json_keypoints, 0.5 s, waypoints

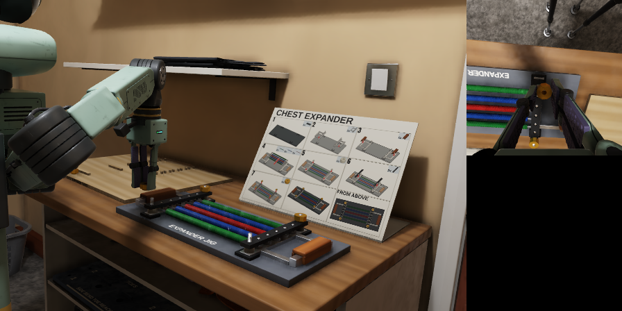R 428 -162 101, 0 1 -100, -7 100 1, 25. Base. Camera -174 -944 354, 75 64 -19, 66 -75 5
{"arm": {"points": [428.1, -162.5, 220.7, 429.8, -184.3, 100.6, 426.5, -139.1, 100.9]}, "base": [0.0, 0.0, 0.000]}

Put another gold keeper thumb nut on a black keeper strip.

{"arm": {"points": [431.5, -167.6, 219.0, 434.4, -185.2, 99.0, 428.2, -150.1, 99.0]}, "base": [0.0, 0.4, 0.000]}
